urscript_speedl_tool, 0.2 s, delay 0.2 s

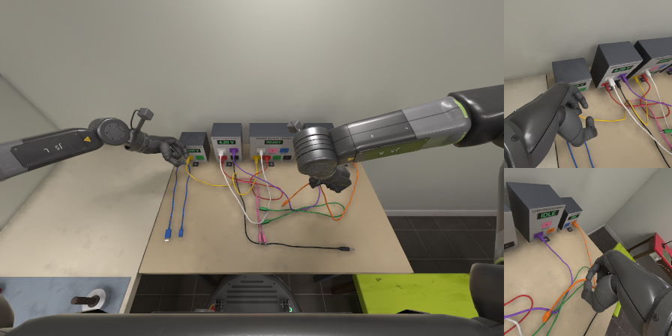R 197 444 282, -6 100 2, 94 5 33, 0, tips 17 39 107, 19 53 108, 6 45 62, -10 43 56, -22 42 51. L -225 472 395, 61 74 -29, -4 -34 -94, 9, tips 18 -30 107, 18 -64 108, 7 -44 75, -10 -40 66, -21 -39 59. Base. Head 0 50. Camera 1384, 0 79 61, 100 0 0

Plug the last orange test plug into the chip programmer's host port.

speedl(in_tool([0.070, 0.049, 0.023, 0.00, 0.09, 0.00]), a=5) # right
rq_move(255) # right
set_thumb([0.000, 0.000, 0.000]) # right
set_index([0.000, 0.000, 0.000]) # right
set_middle([0.000, 0.000, 0.000]) # right
set_ring([0.000, 0.000, 0.000]) # right
set_little([0.000, 0.000, 0.000]) # right
speedl(in_tool([0.001, -0.002, 0.001, 0.00, 0.00, 0.00]), a=5) # left
rq_move(231) # left
set_thumb([0.000, 0.000, 0.000]) # left
set_index([0.000, 0.000, 0.000]) # left
set_middle([0.000, 0.000, 0.000]) # left
set_ring([0.000, 0.000, 0.000]) # left
set_little([0.000, 0.000, 0.000]) # left
set_base([0.000, 0.000, 0.00])
set_head([0.00, 0.00])
